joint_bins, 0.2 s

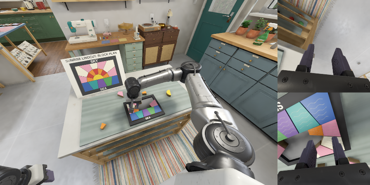R joints 82 74 -90 123 84 -85 101, 406 -361 815, 0 0 -100, 79 61 0, 37. L joints 82 34 -86 102 83 -91 47, 520 132 821, 0 1 -100, 35 94 1, 42. Torso joints 258. Base. Head -60 47. Camera 199 -69 1327, 34 -59 -74, -87 -50 0

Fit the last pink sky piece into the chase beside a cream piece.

138 118 119 103 133 130 110 156 128 128 128 128 128 128 128 114 128 128 128 128 128 128
